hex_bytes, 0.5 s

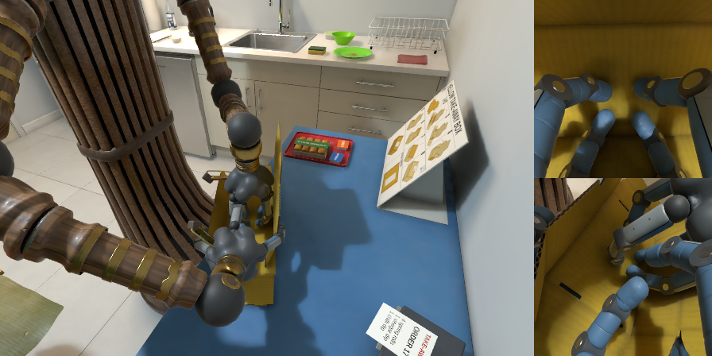R -81 570 503, 4 44 90, 100 -5 -2, 171, tips 0 -97 175, 45 0 179, 6 93 179, 19 0 150. L -62 608 593, 1 100 0, -70 1 72, 36, tips 0 29 178, 26 -3 178, 1 -26 179, -28 -1 178. Base. Camera 1408, -2 62 78, 100 3 0

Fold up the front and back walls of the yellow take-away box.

80080080080080080043E8009148578008008008387F37EF7517FF893800800800800800800C3A80081281886385981A7EA7B27FB7B684F810800800800
